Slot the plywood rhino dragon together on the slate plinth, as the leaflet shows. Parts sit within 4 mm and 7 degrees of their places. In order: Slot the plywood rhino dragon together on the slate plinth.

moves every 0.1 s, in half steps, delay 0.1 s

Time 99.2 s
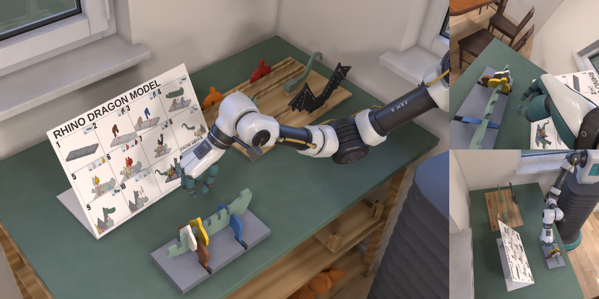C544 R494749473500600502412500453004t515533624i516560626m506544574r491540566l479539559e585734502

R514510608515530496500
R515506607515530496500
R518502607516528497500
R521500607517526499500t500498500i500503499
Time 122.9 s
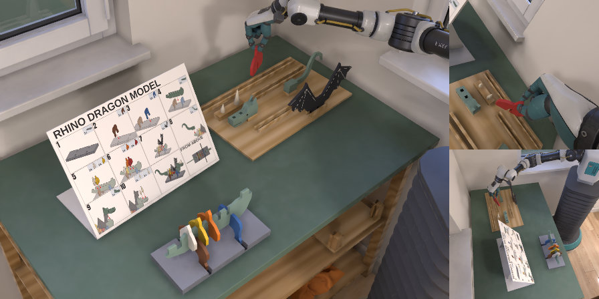C544 R531734602500600501408500538000t515535624i516555626m507544571r490541563l479539557e631699572

R481466433499472498500
R484472443500478500500
R489476455500482500500
R494480471498488501500
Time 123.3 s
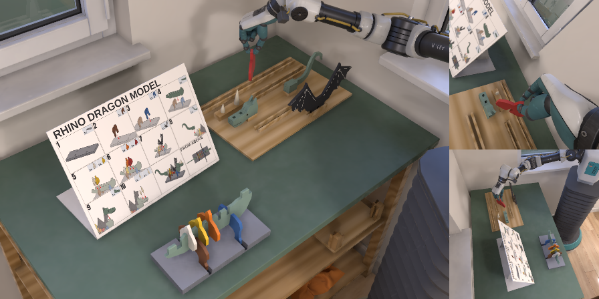C544 R527727586500600500401500517000t515535624i516555626m507544571r490541563l479539557e626702569

R496484483498492501500
R501490492
hold
hold
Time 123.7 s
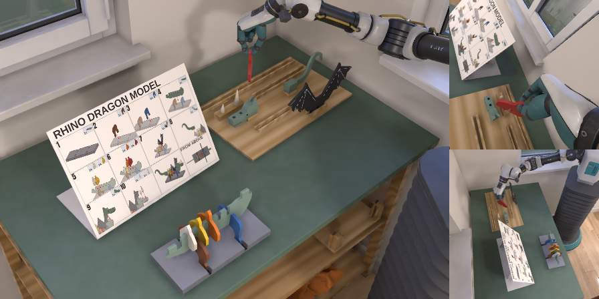C544 R526725583500600500401500512000t515535624i516555626m507544571r490541563l479539557e625703568

hold
hold
R502496499
R500496500
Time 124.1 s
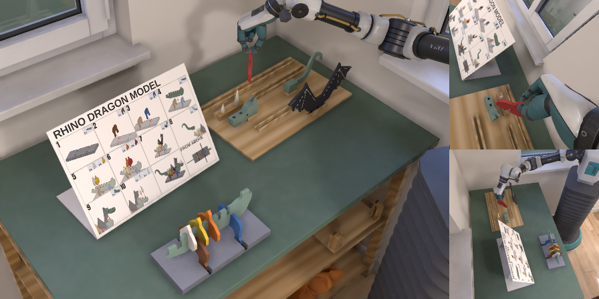C544 R526725583500600500401500512000t515535624i516555626m507544571r490541563l479539557e625702569

hold
hold
hold
B500503504
